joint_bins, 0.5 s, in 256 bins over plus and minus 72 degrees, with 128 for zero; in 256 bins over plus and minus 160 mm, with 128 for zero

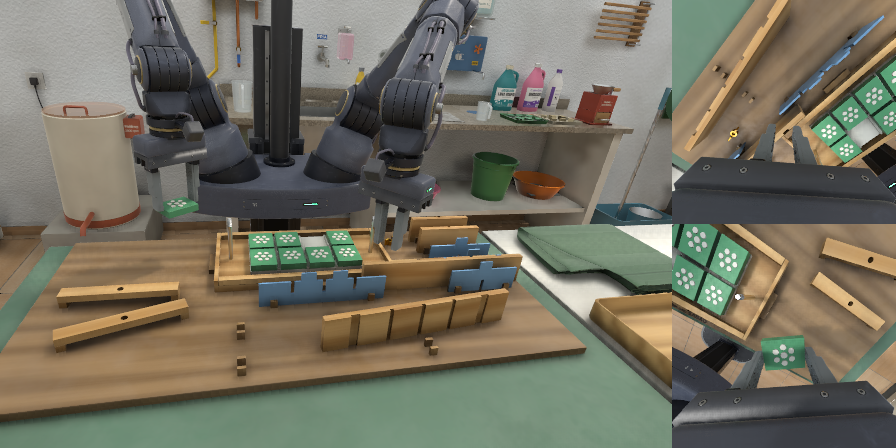R joints 1 13 5 120 -28 51 -15, 367 -225 139, 0 -1 -100, 61 -79 1, 59. L joints -1 42 17 84 -34 65 -18, 527 132 129, -1 0 -100, -76 -65 1, 24. Torso joints 538. Base. Camera 1114 -108 452, -87 22 -43, 21 98 7

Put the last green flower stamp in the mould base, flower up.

102 150 146 120 122 132 126 113 134 155 135 81 120 145 59 55 128 128 128 128
